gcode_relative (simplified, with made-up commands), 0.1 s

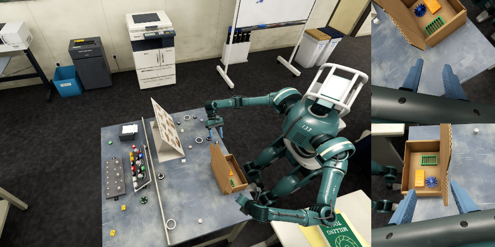R 536 -138 1015, -3 67 -74, 97 19 12, 60. L 542 251 956, -2 -60 -80, -66 61 -44, 35. Base. Camera 936 588 2009, -17 -66 -73, -97 25 1

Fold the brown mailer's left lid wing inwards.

T1 G91 G1 X5.9 Y11.5 Z-4.2 A1.6 B1.7 C-2.4 S59.8
T2 G91 G1 X6.2 Y-0.9 Z-0.1 A-2.5 B2.9 C2.9 S35.2
